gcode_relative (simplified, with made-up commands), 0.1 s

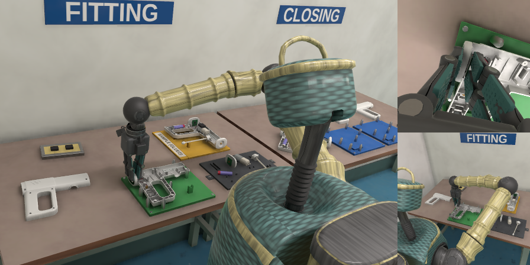R 656 80 52, 0 0 -100, 1 -100 0, 15. Camera -377 594 791, 72 -54 -44, -54 -83 12

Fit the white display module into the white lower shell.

G91 G1 X-0.8 Y-0.2 Z0.0 A0.0 B0.0 C0.0 S25.0
